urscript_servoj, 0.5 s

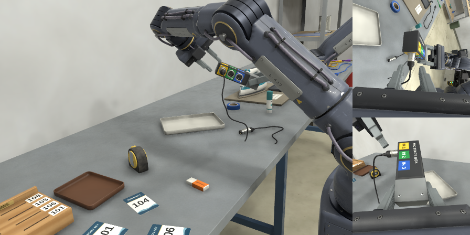R joints 28 19 28 124 117 30 17, 523 -109 998, 74 63 -25, 65 -76 0, 56. L joints -1 44 15 50 21 87 -26, 575 36 1076, -13 -77 -62, -56 -46 69, 32. Torso joints 433. Camera -72 819 1229, 70 -65 -31, -70 -72 -7
servoj([0.4856, 0.3285, 0.4820, 2.1570, 2.0381, 0.5279, 0.2898]) # right
rq_move(126) # right
servoj([-0.0220, 0.7750, 0.2585, 0.8800, 0.3729, 1.5259, -0.4491]) # left
rq_move(181) # left
set_torso([0.433])

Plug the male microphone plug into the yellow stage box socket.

servoj([0.4228, 0.4312, 0.5290, 2.0032, 1.8817, 0.2452, 0.4695]) # right
rq_move(149) # right
servoj([-0.0141, 0.7759, 0.2582, 0.8540, 0.3728, 1.5559, -0.4461]) # left
